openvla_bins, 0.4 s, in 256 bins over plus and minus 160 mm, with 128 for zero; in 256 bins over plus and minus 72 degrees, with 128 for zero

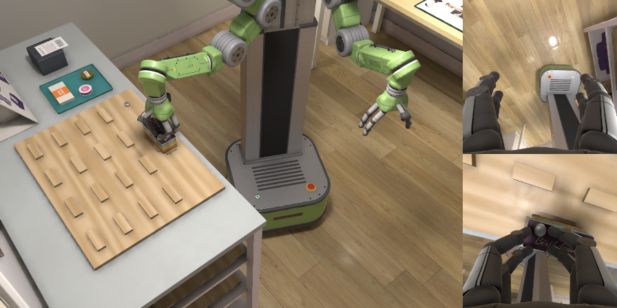R -228 -76 1647, 2 65 76, -82 -42 38, 26, tips 18 -21 146, 18 21 147, -18 20 146, -18 -20 146. L 511 -97 1631, 2 65 76, -98 16 -11, 126, tips 18 74 147, 18 -74 147, -18 -74 147, -18 74 147. Base. Camera 1285, -2 -65 -76

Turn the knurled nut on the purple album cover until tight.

128 129 129 128 130 130 32 128 132 128 128 124 128 128 125 128 128 131 128 128 128 128 128 128 128 255 128 128 128 128 128 128 128 128 128 128 128 128 128 128 128
